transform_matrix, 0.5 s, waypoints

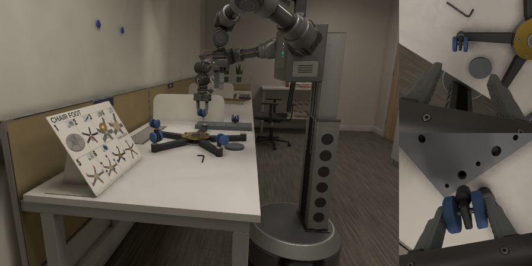R 570 -264 122, 0 1 -100, -90 44 0, 51. L 451 280 330, 0 0 -100, 32 -95 0, 65. Base. Camera 419 1599 429, 9 -97 -24, -100 -9 0
right matrix: -0.439 -0.899 0.005 0.570 -0.899 0.439 0.013 -0.264 -0.014 0.002 -1.000 0.122; gripper: 0.051
left matrix: 0.949 0.317 0.003 0.451 0.317 -0.949 0.004 0.280 0.004 -0.003 -1.000 0.330; gripper: 0.065
base: 0.000 0.000 0.000

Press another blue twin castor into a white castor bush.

right matrix: -0.982 -0.190 0.004 0.569 -0.190 0.982 0.000 -0.230 -0.004 -0.001 -1.000 0.126; gripper: 0.041
left matrix: 0.949 0.317 0.003 0.450 0.317 -0.949 0.004 0.281 0.004 -0.003 -1.000 0.330
base: 0.000 0.000 0.001
